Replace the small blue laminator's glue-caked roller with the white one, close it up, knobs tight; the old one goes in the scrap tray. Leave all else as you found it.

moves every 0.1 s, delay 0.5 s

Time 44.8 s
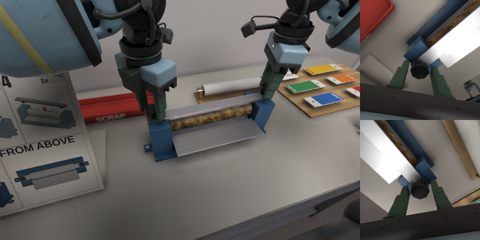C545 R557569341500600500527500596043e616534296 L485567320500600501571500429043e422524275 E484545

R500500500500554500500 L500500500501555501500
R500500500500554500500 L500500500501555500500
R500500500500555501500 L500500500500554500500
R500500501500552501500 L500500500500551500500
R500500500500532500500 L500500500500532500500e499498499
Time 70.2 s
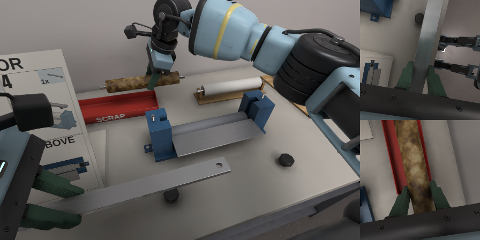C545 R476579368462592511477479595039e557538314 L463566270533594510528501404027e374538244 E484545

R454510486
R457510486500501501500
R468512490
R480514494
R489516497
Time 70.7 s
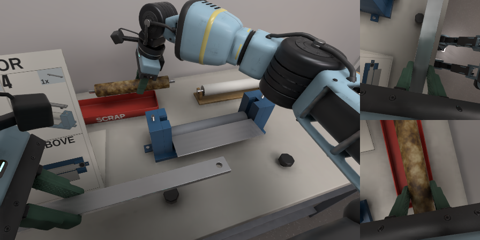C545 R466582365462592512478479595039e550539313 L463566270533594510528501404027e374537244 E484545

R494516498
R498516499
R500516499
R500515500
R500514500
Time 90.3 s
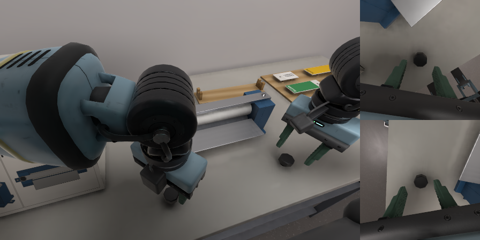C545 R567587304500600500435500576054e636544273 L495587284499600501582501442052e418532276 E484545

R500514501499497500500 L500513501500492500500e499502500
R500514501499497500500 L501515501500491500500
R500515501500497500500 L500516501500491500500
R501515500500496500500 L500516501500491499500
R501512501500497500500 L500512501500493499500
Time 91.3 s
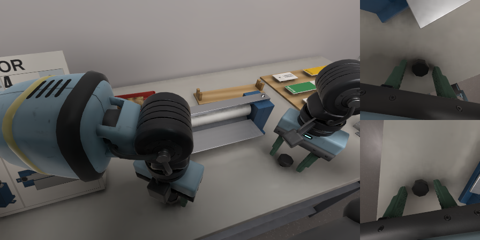C545 R567596305500600499430501571054e636546272 L495596285500600501591500458052e418537276 E484545

hold
hold
hold
hold
hold
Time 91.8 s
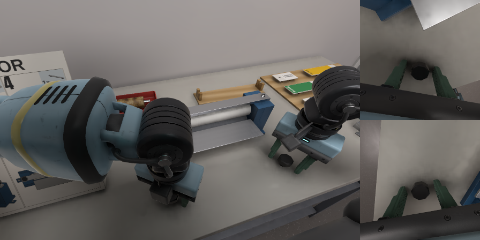C545 R567599305500600499428501570054e636546272 L495599285500600501593500462052e418538277 E484545

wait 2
R500495500500498500500 L500494500500496500500
R500489500500497500500 L499486501500492500500
R499483502501496500500 L499479503500488500500
R498478504500494500500 L498474506500484500500
R497474508500493500500 L497473510500483500500
R496473512500492500500 L496473513500482500500
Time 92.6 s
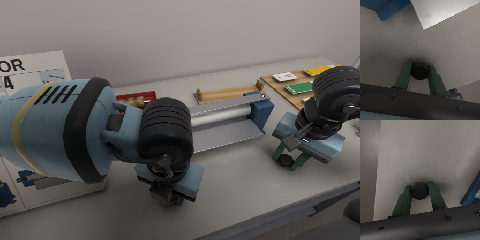C545 R567599305500600499428501570032e636546272 L495599285500600501593500462032e418538277 E484545

R496473515500492500500 L495474515500482500500
R495472517500492499500 L495474517500482500500
R495473517500492499500e489491517 L495475517500482500500
R495474518500492500500e488489516 L495475517500482500500
R494475519500491500500 L494477517500482500500
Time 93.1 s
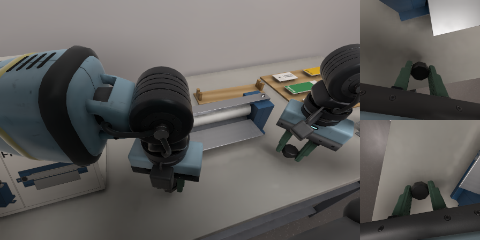C545 R566589307500600499422500563032e635545274 L495587288500600501599500486032e418532276 E484545

R493478521500491500500 L495480519500483500500
R492482524500491500500 L494485521500483500500
R492486527500490500500 L493488522500482500500e504490498
R491491529500490500500e483493515 L492491524501482500500
R491495529501492500500e484488512 L492494525501482500500
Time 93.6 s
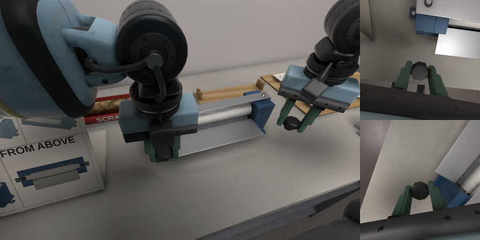C545 R564574316500600499413500550032e629540283 L492572297500600501598500521032e418524274 E484545

R492499526501493500500e486492511 L491497525500482500500
R494501521501494500500e488496509 L492500524500484500500
R495501515501496500500e491498507 L494500519500488500500
R497501509500497500500 L495501513500492500500
R498500505 L498500507501496500500
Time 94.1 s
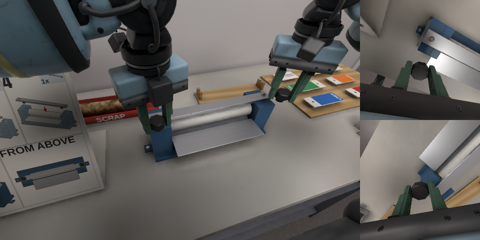C545 R560565330500600498406500533032e620537292 L488564308500600501585500552032e420518273 E484545

hold
R500500500 L500500500
hold
hold
R501505500 L499504500500500501500
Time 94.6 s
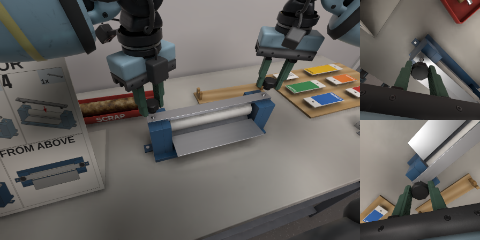C545 R557565340500600499403500524032e614534297 L485563320500600500569500573032e423518274 E484545

R502510499501501500500 L499508501
R502510499 L500508501
R501508500 L500504500
R500506500
R500503500
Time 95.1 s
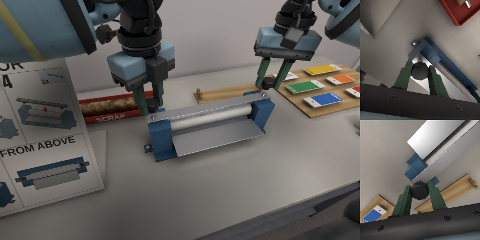C545 R557565341500600499403500523032e614534297 L484564320500600501568499573032e423519274 E484545

R500502500
R500502500500503500500 L500501500500502500500
R500502500500516500500 L500502500500516500500
R500502500499531500500 L501501500500531500500
R500502500499538500500 L501501500500538500500
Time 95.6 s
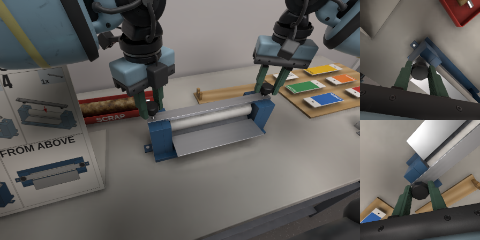C545 R557569341500600500403500524032e615536296 L484566320499600501568500573032e423520274 E484545

R500502500500540500500 L501502501500539501500
R500502500500540500500 L500502501499539501500
R500502500500540500500 L501501500499540500500
R501502500500540500500 L501501500500539500500
R501502500500540501500 L500501500500538500500
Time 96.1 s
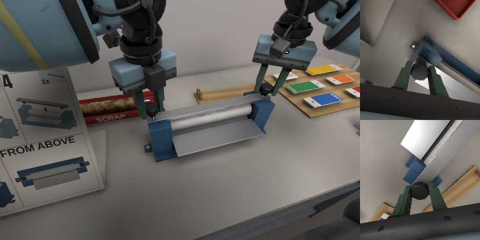C545 R557569341500600500411500546032e615536296 L484567320499600501584500555032e422521274 E484545

R501502500500540501500 L500501500500539500500
R501502499500539501500 L501501500500539500500
R501502499500540500500 L501501500500539500500
R501502499500540500500 L501500500500539500500
R501502499499540500500 L500501500500539500500
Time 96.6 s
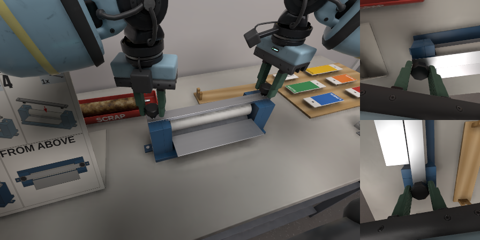C545 R557569341500600500460500591032e615536296 L485568320499600501600501490032e423524275 E484545

R501502499499540500500 L501501500500540501500
R501502499500540500500 L501501500499539501500
R501502499500539500500 L501501499500539500500
R501502499499540501500 L501501499500539500500
R501502499499540501500 L501501499499539501500
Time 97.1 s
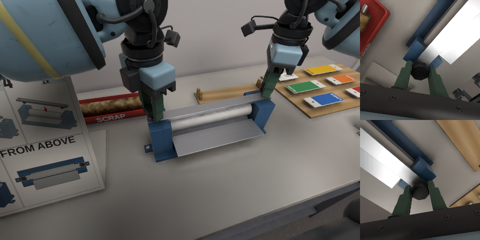C545 R557569341500600500532500595032e615536296 L485568320499600501567501426032e423527276 E484545

R501502499500540501500 L501501499499539500500
R501501499500540501500 L501501499499540500500
R500501499499539501500 L500501499499539501500
R500502498499539501500 L500501499499539501500
R500502498499540501500 L500501499499539501500
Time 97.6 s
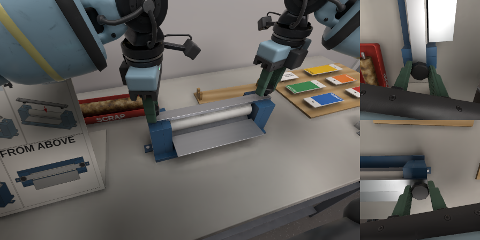C545 R558569341500600500591500541032e615537296 L485568320499600501491501400032e423529276 E484545

R500502498499540501500 L500501498499539501500
R500502498500539501500 L500501498499539501500
R500502499500526501500 L500501498499526501500
R500502499500511501500 L500501499499510501500
hold
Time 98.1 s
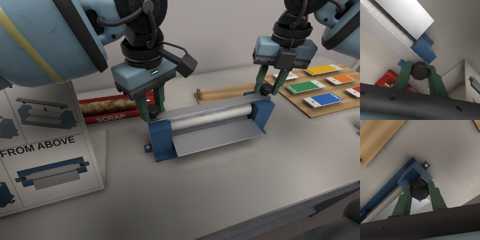C545 R558569341501600500597499475032e615537296 L485568320499600501431501427032e423530277 E484545

hold
R500499499 L500499498
R500497499e501500500 L500497498e501492499
Re501498499 Le502491499
hold
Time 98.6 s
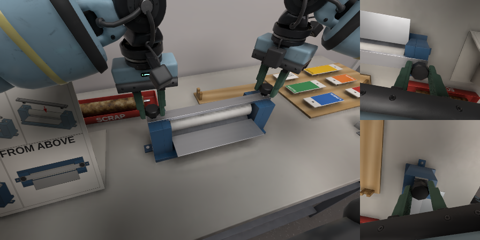C545 R558569341501600500565499424032e615537296 L485568320500600501402500480032e422531277 E484545

hold
R500499499500500500500 L500499499500500500500
hold
hold
hold
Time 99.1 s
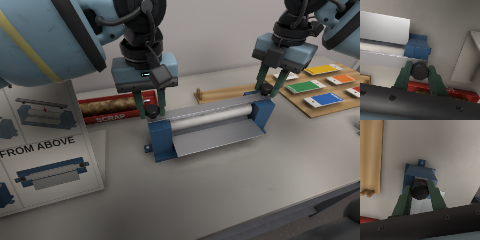C545 R558569341501600500565499424032e615537296 L485568320500600501402500480032e422530276 E484545

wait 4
R500499499500496500511 L500499499500496500511
R500498499500477501500 L500498499500477501500
R500497499500456501500 L500498499500456501500
R501499500500447500500 L500499500500447500500
R500500500500445500500 L500500500500445500500
R499501500500445500500e499500501 L499501500500445500500
R500501500500445500500 L500500500501445500500
R500500500501446500500 L500500500501445500500
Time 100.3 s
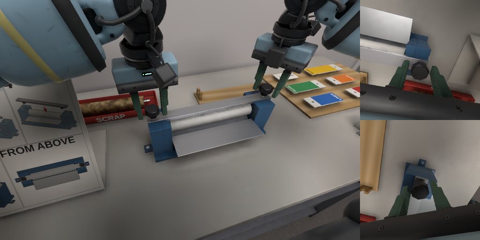C545 R558569341500600500576500435043e615537296 L485568320499600501406500465043e422529276 E484545

R500501500501445500500 L500500500500445499500
R500500500500445500500e499499501 L500501500500445499500
R500500500500445499500e502492499 L500501500501445500500
R500500500501445500500 L500500500501446500500
R500500500500445500500e501498500 L500499500500445500500
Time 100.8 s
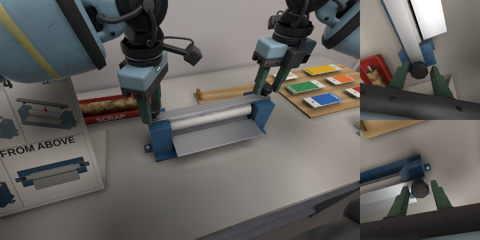C545 R558569341500600499595501531043e615538297 L485568320499600501481501402043e423527276 E484545

R500501500500446500500 L500501500500445500500
R500500500500445500500 L500501500500445500500
R501501500500445500500 L500500500500445500500e500491497
R500500500500445500500 L500500500501445500500
R500501500500446500500e499499501 L500500500501446500500
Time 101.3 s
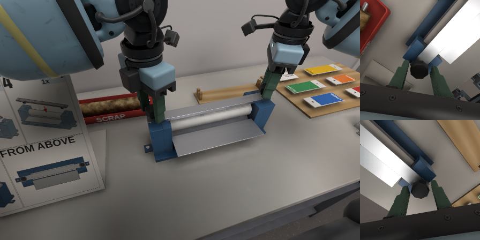C545 R558569341500600500520500598043e615537296 L485568320499600501576501435043e422525275 E484545

R500501500501449500500 L500500500500449500500
R500499500501468500500 L500499500500468500500
R500499500500492500479 L501498500500492500479
R500499500499522500500 L500499500500522500500
R500500500499544500500 L500500500500544500500
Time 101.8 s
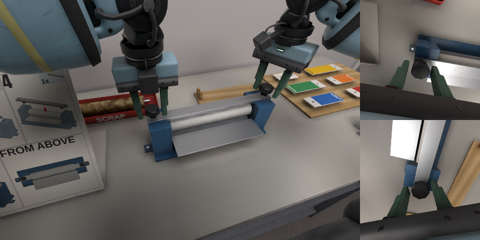C545 R558569341500600499426500567043e615538297 L485568320499600501595501533043e422521274 E484545

R501500500500554500500e500497500 L499500499499553500500
R501500500500555499500 L499500499499555500500
R501500500499556500500 L500500499500556500500
R501500500499556500500 L500500500500556501500
R501500499499555500500e501496499 L500500500499555501500
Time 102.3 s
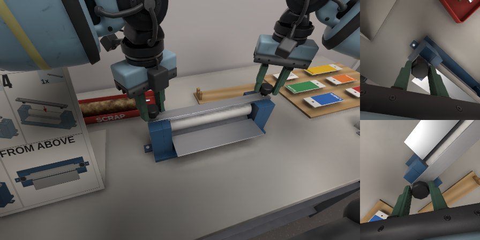C545 R557569341500600499407500538033e615538297 L485568320499600501578500563032e423520274 E484545

R501500499499555500500 L501500499500555501500
R501500499499556500500 L501500499500555500500
R501500499499555500500 L501500499500555501500
R501500499499555500500e500497499 L501500499500555501500e502503501
R501500499499555501500 L501500499500555500500
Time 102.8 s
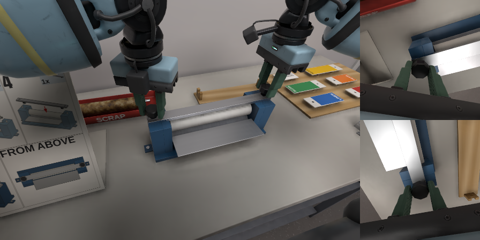C545 R557569341500600500485500599032e615537297 L485568320499600501594501465032e422524275 E484545

R501500499499555501500 L502500498499556500500
R501500499499555501500 L502500498499556501500
R501500499499555501500 L502500498499555501500
R501500499500555501500e501497499 L501500497499555500500
R500500499500555501500 L501500497499555501500
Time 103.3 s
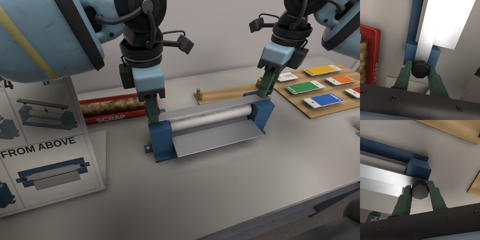C545 R558569341500600500578500563032e616536296 L484568320499600501518501402032e422526275 E484545

R500500499500552501500 L501500497499552501500
R500500499500531501500 L501500497499532501500
R500500499500511501500
L501500497499502501500
hold
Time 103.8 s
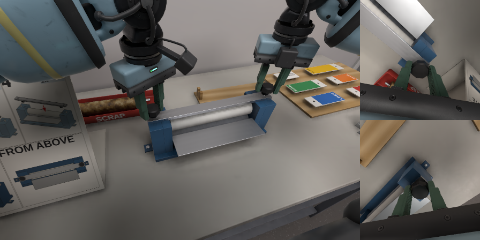C545 R558569341501600500593499464032e615535296 L484567320500600501424501435032e422529276 E484545

hold
L500500499500500500500
hold
hold
hold
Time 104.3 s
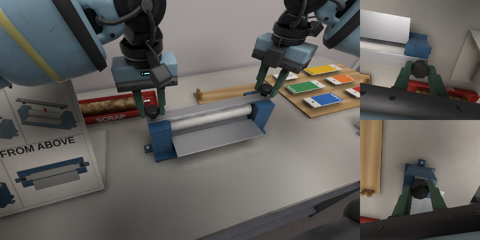C545 R558569341501600499565499424032e615535296 L485568320500600502402500480032e422530276 E484545

L500500500500500500500
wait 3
R500500499500496501511 L500500499500495500511
R500500499500476501500 L500500498499476501500e500488497
R500500499501456501500 L500500497499456501500
R500499500501447500500 L500499498500447500500
R500499501500445500500e499499500 L500500499501445499500
R500500500500445500500 L500500500501445500500
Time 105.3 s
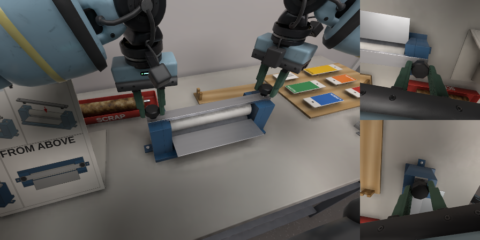C545 R558569341501600499565499424032e615535296 L484568321500600502402500481032e422530277 E484545

R500500500500445500500 L500500500500444500500
R500501500500445500500 L501500500500445499500e500492498
R500500500500445500500 L500500500500445499500
R500500500501445500500 L500500500500445500500
R500500500501445500500e499500501 L500500500501445500500
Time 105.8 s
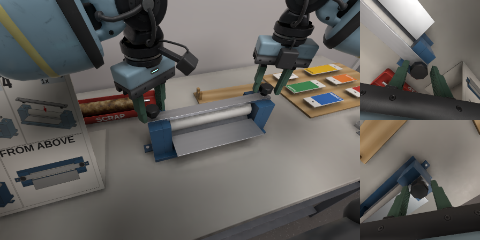C545 R558569341500600499599500490043e615536296 L484568320499600501443500418043e422526276 E484545

R500500500500446500500 L500500500501446500500
R500500500500445500500 L500500500500445500500
R500500500500445500500 L500500500500445500500
R500500500500445500500e499499501 L500500500500445500500
R500500500500446500500 L500500500500445500500
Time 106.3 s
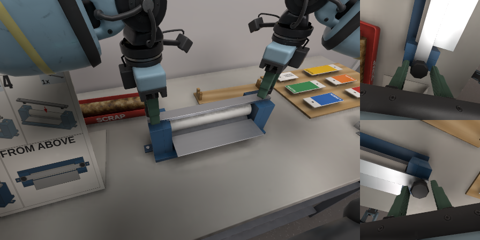C545 R558569341500600499558500581043e615538297 L485568320499600501543501410043e422522275 E484545

R500500500500445500500 L500500500501445500500e502489497
R500500500500445500500 L500500500501445500500
R500500500501449500500 L501500500500449500500
R500501500500468500500 L500500500500469500500
R500500500500493500479 L500499501500493500479
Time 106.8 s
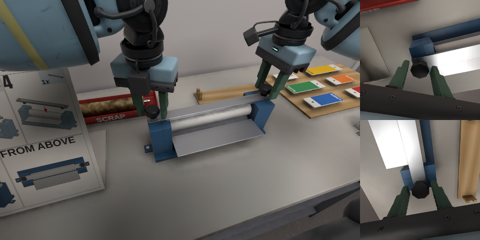C545 R558569341500600499459501591043e615538297 L484568320499600501600501491043e423519274 E484545

R500500500500522500500 L499500501500521500500
R500500500500544500500 L500500500500544500500
R501500500500553500500e501495499 L499501499500554500500
R501500500500556500500 L500501500499556500500
R501500500499556500500 L500501500499555500500
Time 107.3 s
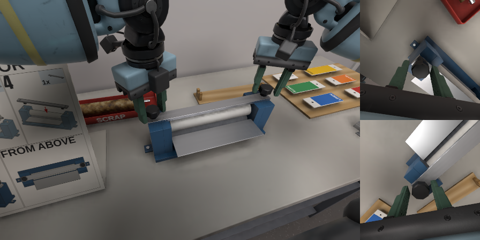C545 R558570341500600499403500525043e615539297 L485568320499600501569500572043e424514272 E484545

R501500500499556500500 L500501500500555500500
R501500500499556500500 L500501500500555500500
R501500499499555500500e501497499 L500501500499555500500e500504501
R502500499499555500500 L500501499500555500500
R502500499499556500500 L500501499500555500500
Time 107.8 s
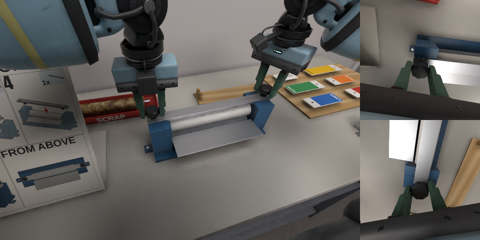C545 R557570341500600500437500578032e615538297 L485568320499600501599501517032e423518274 E484545

R501500499499556501500 L500501499499555501500
R501500499499556501500e502498499 L501501499499556501500
R501500499499555501500 L501501499499555501500
R501500498499555501500 L501501499499555500500
R501500498499555501500 L501501499499555501500
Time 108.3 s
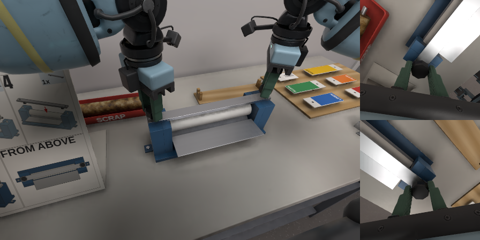C545 R557570341500600500545500589032e615537297 L484568320500600501556501417032e422521274 E484545

R501500498499555501500e502497499 L501501498499555501500
R500500498500555501500 L500501498499556501500
R500500498500552501500 L500501498499552501500
R500500498500532501500 L500501498499532501500
R500500499500511501500 L500501498499511501500
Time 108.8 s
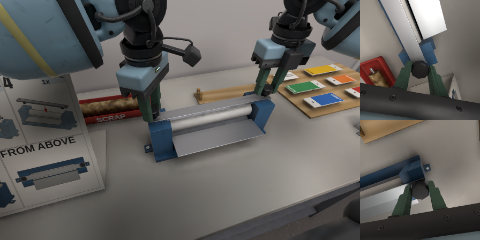C545 R558570341501600500600499505032e615537296 L484568320500600501457501410032e422525275 E484545

hold
hold
L500500499500500500500
hold
hold
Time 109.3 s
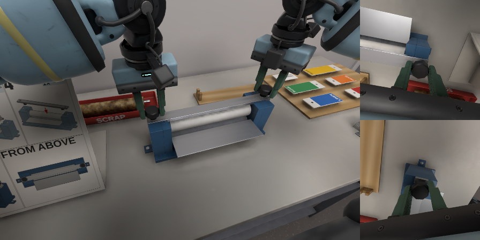C545 R558570341501600499566499425032e615536296 L484569321500600501402500478032e422528276 E484545

hold
L500500500500500500500
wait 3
R500500499500496501511 L500500499500496500511
R500500499500477501500 L500500499500476501500e501486497
R500500499500456501500 L500500498500455501500
R500500500501447500500 L500500499500446500500
R499500500501445500500 L500501500500445499500
R499500500500445500500 L500500500500445499500
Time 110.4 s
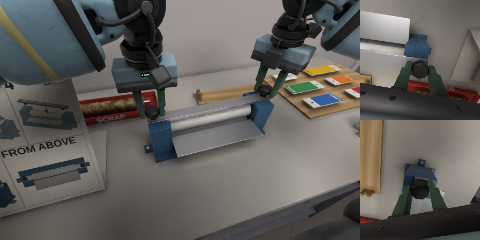C545 R558570341501600499565499424032e615537296 L484569321500600501402500480032e422528276 E484545

R500500500500445500500e500499500 L500500500500446500500e501492498
R501500500500445500500 L500500500500446500500
R501500500501445500500 L500499500501445500500
R500500500501446500500 L500500500501445500500
R500500500500446500500 L500500500500445500500e501491497
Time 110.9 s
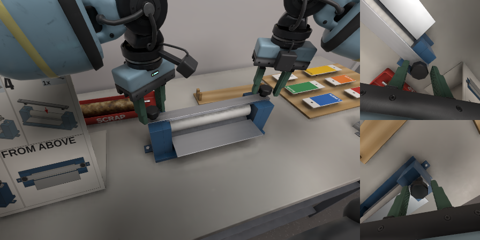C545 R558570341500600500599500490043e615538297 L484569320499600501444500417043e422524275 E484545

R500500500500445500500 L500500500500445500500
R500500500500445500500e500498500 L500500500501445500500
R500500500500446500500 L500500500501446500500
R500500500501446500500 L500500500500447499500
R500500500501446500500 L500500500500447499500
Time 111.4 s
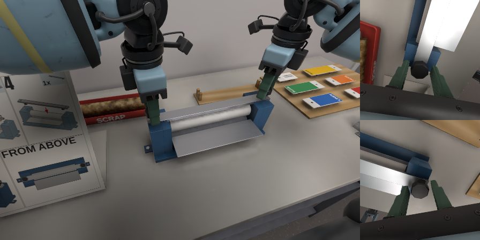C545 R558570341500600500559500581043e615539297 L484569320499600501543501410043e422520274 E484545

R500500500500446499500e500497500 L500500500500446500500
R499500500500445499500e501491499 L500499500500445500500
R500500500500448500500 L500499500500447500500
R500500500500466500500 L500500500500466500500
R500500500500490500479 L500501500500490500479
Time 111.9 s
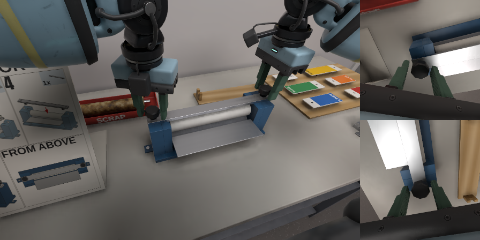C545 R558570341500600500461500592043e615539297 L484569320499600501600501490043e423516273 E484545

R500500500500519500500 L500501500500519500500
R500500500500542500500 L500500500500543500500
R501500500500553500500 L500500499500553500500
R501500500500556500500e502496499 L500500499500555500500
R501500500499556500500 L500500499500556501500
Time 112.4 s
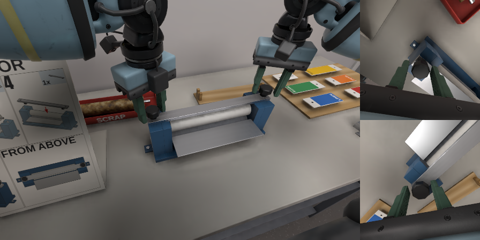C545 R558570341500600499403500526043e615537297 L484569320499600501569500572043e424511271 E484545

R501500500499555500500 L500500499500555501500
R501500500500556500500 L500500499499555501500
R501500499500556500500 L500500499499555501500
R501500499499555500500e502497499 L500500499500555501500
R501500499500555501500 L500500499500556501500
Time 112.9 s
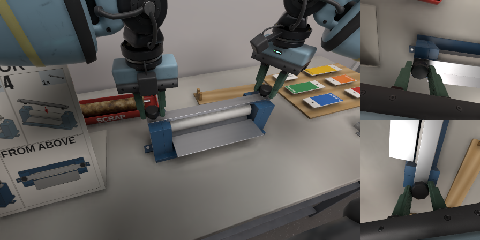C545 R557570341500600500444500583032e615537296 L485569320499600501600500509032e423515273 E484545

R501500499500555501500 L500500499500555501500
R501500499499556500500 L500500499500555501500
R501500499499556500500e501496499 L500500499500555501500e500505501
R501500499499555501500 L500500499500555501500
R501500498499555501500 L500500499500555501500
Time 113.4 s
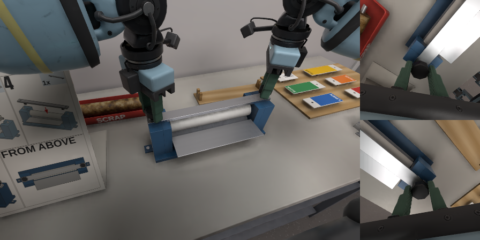C545 R557571341500600500544500590032e615537296 L484569320500600501558501418032e422521274 E484545

R501500498500555501500 L500500499500556501500
R500500498500555501500 L500500499500556501500
R500500499500552501500e501496498 L500500498500552501500
R500500499500534501500 L500500498500534501500e500501500
R500500499500513501500
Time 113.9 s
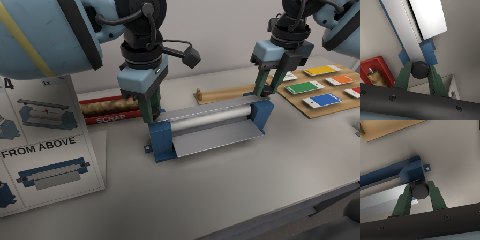C545 R557571341500600500599500517032e616535296 L484569320500600501468501405032e422524275 E484545

L500500498499502501500
hold
R500500499500500501500
L500500499500500500500
hold
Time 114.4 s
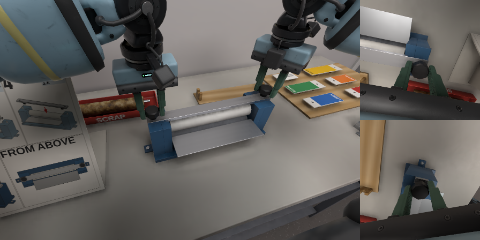C545 R558570341501600499567499425032e616533296 L484569320499600501403500478032e422527276 E484545

hold
hold
L500500500500500500500
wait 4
R500500499500477501511 L500500499500476500511e500488497
R500500499500453501500 L500500498500453500500
